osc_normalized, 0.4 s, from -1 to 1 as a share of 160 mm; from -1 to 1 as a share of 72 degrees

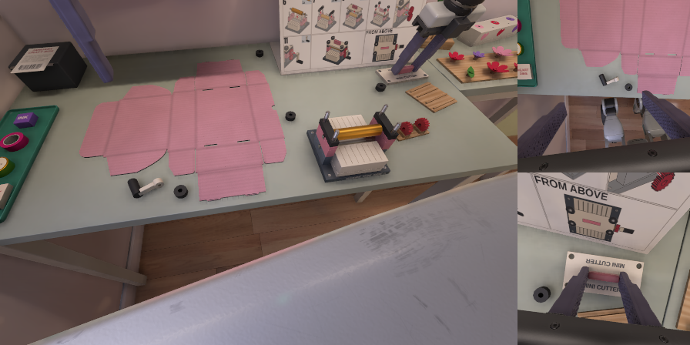R 557 -623 26, 21 -2 -98, -10 -100 0, 51. L 419 135 245, 0 0 -100, 0 -100 0, 128. Base. Head -19 57. Camera 136 -23 390, 51 -18 -84, -33 -94 0

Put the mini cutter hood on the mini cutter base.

[-0.014, 0.017, 0.106, 0.000, 0.000, 0.000, 0.36, 0.000, 0.000, 0.000, 0.000, 0.000, 0.000, -1.00, 0.000, 0.000, 0.000, 0.000, 0.000]
